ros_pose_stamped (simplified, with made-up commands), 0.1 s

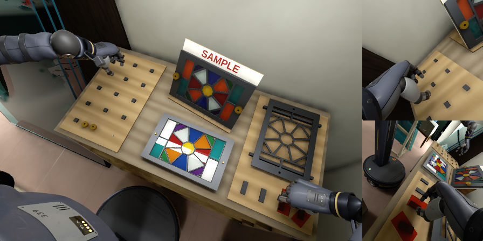R 457 -443 51, 0 0 -100, -15 99 0, 8, tips 16 31 124, 15 64 125, 6 44 64, -9 41 57, -22 41 52. L 550 304 113, 0 0 -100, -100 3 0, 25, tips 15 -19 124, 15 -75 126, 6 -43 74, -10 -40 66, -21 -39 59. Base. Camera 270 -194 708, 34 25 -91, 54 -84 -3
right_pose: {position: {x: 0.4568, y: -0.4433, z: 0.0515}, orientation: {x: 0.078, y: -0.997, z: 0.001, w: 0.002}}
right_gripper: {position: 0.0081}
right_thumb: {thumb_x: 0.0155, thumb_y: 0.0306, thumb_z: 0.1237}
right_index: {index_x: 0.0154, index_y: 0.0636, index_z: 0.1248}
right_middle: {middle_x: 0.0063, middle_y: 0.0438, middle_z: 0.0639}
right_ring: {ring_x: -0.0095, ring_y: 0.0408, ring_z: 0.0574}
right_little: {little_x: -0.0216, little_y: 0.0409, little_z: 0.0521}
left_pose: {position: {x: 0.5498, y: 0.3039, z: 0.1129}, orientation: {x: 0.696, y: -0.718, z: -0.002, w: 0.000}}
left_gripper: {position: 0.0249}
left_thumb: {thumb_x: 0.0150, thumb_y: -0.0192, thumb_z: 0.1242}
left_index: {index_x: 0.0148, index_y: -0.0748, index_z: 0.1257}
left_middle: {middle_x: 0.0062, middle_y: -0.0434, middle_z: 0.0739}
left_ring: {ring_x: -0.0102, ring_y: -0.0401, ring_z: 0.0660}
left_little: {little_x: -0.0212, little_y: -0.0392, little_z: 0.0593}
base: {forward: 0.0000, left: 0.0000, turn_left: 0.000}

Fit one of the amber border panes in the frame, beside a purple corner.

right_pose: {position: {x: 0.4559, y: -0.4436, z: 0.0569}, orientation: {x: 0.077, y: -0.997, z: 0.001, w: 0.003}}
right_gripper: {position: 0.0000}
right_thumb: {thumb_x: 0.0160, thumb_y: 0.0398, thumb_z: 0.1212}
right_index: {index_x: 0.0167, index_y: 0.0551, index_z: 0.1226}
right_middle: {middle_x: 0.0063, middle_y: 0.0448, middle_z: 0.0632}
right_ring: {ring_x: -0.0105, ring_y: 0.0417, ring_z: 0.0565}
right_little: {little_x: -0.0216, little_y: 0.0419, little_z: 0.0512}
left_pose: {position: {x: 0.5497, y: 0.3039, z: 0.1129}, orientation: {x: 0.696, y: -0.718, z: -0.002, w: 0.000}}
left_thumb: {thumb_x: 0.0151, thumb_y: -0.0192, thumb_z: 0.1242}
left_index: {index_x: 0.0147, index_y: -0.0748, index_z: 0.1257}
left_middle: {middle_x: 0.0062, middle_y: -0.0435, middle_z: 0.0742}
left_ring: {ring_x: -0.0103, ring_y: -0.0407, ring_z: 0.0664}
left_little: {little_x: -0.0216, little_y: -0.0390, little_z: 0.0593}
